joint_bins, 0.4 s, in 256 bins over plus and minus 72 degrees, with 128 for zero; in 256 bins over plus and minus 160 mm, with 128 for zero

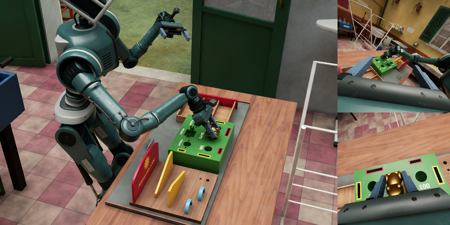R joints 52 32 -57 91 -154 84 62, 605 -205 923, 57 -17 -81, -27 -96 1, 44. L joints 16 28 23 119 -73 85 -24, 411 220 1160, 34 -94 -7, -91 -35 23, 110. Torso joints 430. Base. Camera 523 -1678 2034, -7 82 -57, 100 8 0

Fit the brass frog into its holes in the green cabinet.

127 127 127 126 127 127 128 80 128 128 128 128 128 128 128 255 128 128 128 128
